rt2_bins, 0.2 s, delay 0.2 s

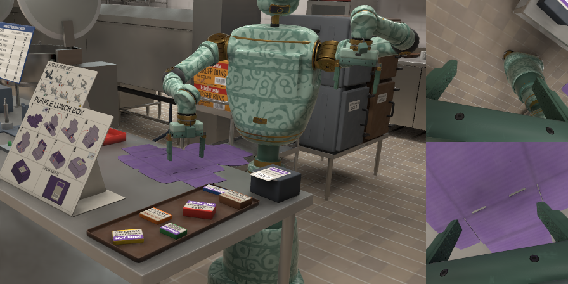R 558 -129 961, 0 1 -100, -76 65 0, 110. L 424 404 1243, 0 0 -100, 0 -100 0, 110. Base. Camera 2042 631 1498, -88 -39 -28, -42 91 4

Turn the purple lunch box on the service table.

0 128 128 116 128 128 128 0 128 128 128 128 128 128 0 128 128 128
